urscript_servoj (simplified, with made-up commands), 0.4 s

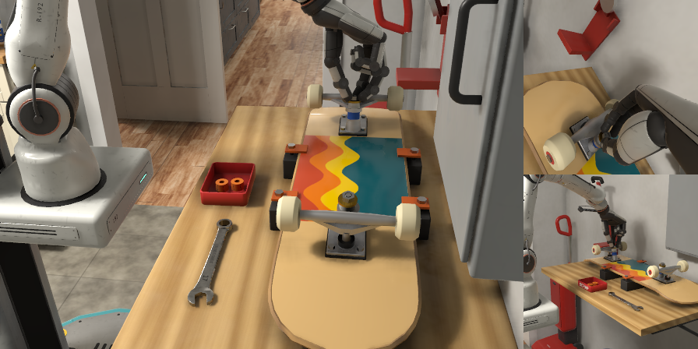R joints -20 8 104 -22 37 -7, 642 191 141, 5 -18 -98, 92 39 -3, 8, tips 21 53 176, 34 80 177, 9 83 178, -14 58 85, -30 57 77. Torso joints 492. Base. Camera 647 -903 573, -16 85 -50, 99 16 -4
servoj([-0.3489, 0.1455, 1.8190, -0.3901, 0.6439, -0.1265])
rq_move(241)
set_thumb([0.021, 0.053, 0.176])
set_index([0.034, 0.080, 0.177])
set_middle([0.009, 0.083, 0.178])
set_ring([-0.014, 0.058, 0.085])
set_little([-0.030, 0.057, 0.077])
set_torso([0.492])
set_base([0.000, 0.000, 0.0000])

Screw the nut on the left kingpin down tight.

servoj([-0.4667, 0.1666, 1.8246, -0.9327, 0.8083, 0.6324])
rq_move(255)
set_thumb([0.025, 0.076, 0.167])
set_index([0.031, 0.070, 0.173])
set_middle([0.008, 0.069, 0.172])
set_ring([-0.014, 0.060, 0.080])
set_little([-0.030, 0.059, 0.073])
set_base([0.000, 0.000, -0.0001])
